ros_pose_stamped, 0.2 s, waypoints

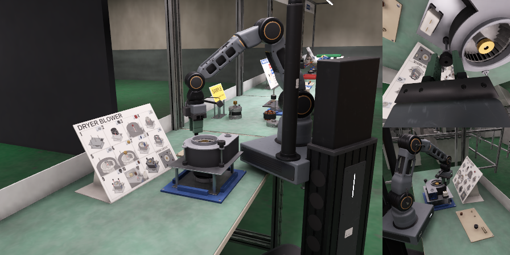R 219 388 195, 0 0 -100, -98 18 0, 27. Base. Camera -865 1072 550, 82 -50 -26, -53 -85 -3
pose: {position: {x: 0.2187, y: 0.3883, z: 0.1948}, orientation: {x: -0.642, y: 0.767, z: 0.001, w: 0.000}}
gripper: {position: 0.0268}
base: {forward: 0.0000, left: 0.0000, turn_left: 0.000}

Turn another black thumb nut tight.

pose: {position: {x: 0.2191, y: 0.3874, z: 0.1949}, orientation: {x: -0.644, y: 0.765, z: 0.000, w: 0.000}}
gripper: {position: 0.0378}
